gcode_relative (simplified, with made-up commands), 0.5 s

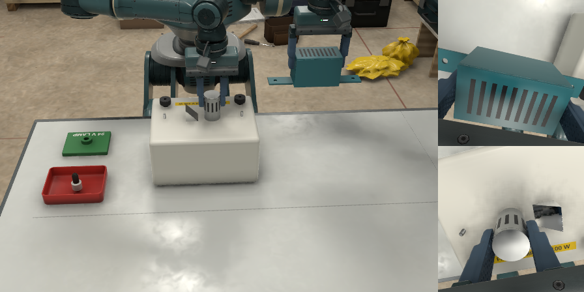R 468 15 169, 0 0 -100, 0 -100 0, 36. L 449 246 248, 0 0 -100, -1 -100 0, 100. Base. Camera 1488 -36 790, -81 5 -59, 6 100 0

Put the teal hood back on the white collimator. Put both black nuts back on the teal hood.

T1 G91 G1 X0.0 Y0.0 Z0.0 A0.0 B0.0 C0.0 S53.4
T2 G91 G1 X0.0 Y0.0 Z0.0 A0.0 B0.0 C0.0 S93.8
